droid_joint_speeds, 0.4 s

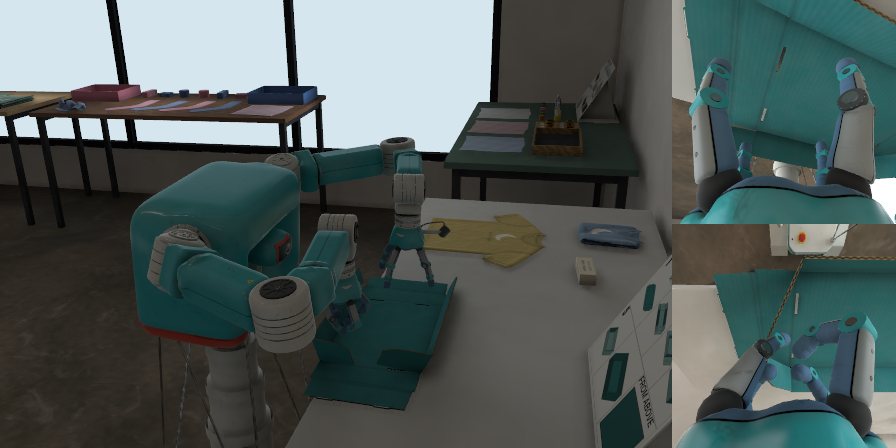R joints 82 52 -63 130 -86 94 -130, 332 -146 97, 0 1 -100, 71 71 1, 6, tips 0 0 124, 19 0 91, 0 20 91, -19 0 91. L joints 87 52 -70 113 -84 91 54, 404 150 93, -4 1 -100, 90 -44 -4, 126, tips 0 73 123, 73 0 123, 0 -72 123, -72 0 123. Torso joints 348. Base. Camera 689 -1295 781, -28 89 -35, 96 28 -4

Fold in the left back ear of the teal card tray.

[0.13, -0.23, -0.01, -0.20, 0.03, 0.05, 0.05, 0.95, 0.000, 0.000, 0.000, 0.000, 0.000, 0.000, 0.000, 0.000, 0.000, 0.000, 0.000, 0.000, -0.03, 0.13, 0.00, -0.33, -0.01, 0.03, -0.07, 0.00, 0.000, 0.000, 0.000, 0.000, 0.000, 0.000, 0.000, 0.000, 0.000, 0.000, 0.000, 0.000, 0.000, 0.000, 0.000, 0.000]
